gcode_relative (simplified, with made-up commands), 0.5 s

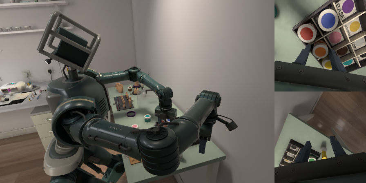R 503 -303 120, 0 0 -100, -69 -73 0, 54. L 453 -49 41, 0 -1 -100, 72 -69 1, 53. Base. Camera 154 -710 596, 20 89 -41, 96 -25 -7

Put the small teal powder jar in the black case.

T1 G91 G1 X-16.7 Y60.9 Z-0.1 A0.0 B0.0 C13.7 S56.6
T2 G91 G1 X3.5 Y34.9 Z45.0 A1.1 B0.4 C3.4 S53.5
